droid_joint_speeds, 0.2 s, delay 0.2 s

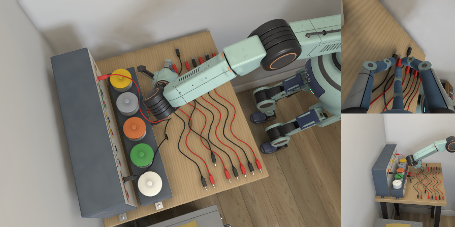R joints -5 60 51 135 -87 9, 581 -121 42, -25 -72 -64, -92 -2 38, 15, tips 0 -16 147, 13 8 146, -13 7 146. Torso joints 229. Camera 668 385 1026, -6 -33 -94, -97 22 -2

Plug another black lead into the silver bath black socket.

[-0.01, -0.07, 0.28, -0.14, 0.29, 0.00, 0.89, 0.000, 0.000, 0.000, 0.000, 0.000, 0.000, 0.000, 0.000, 0.000, 0.000]
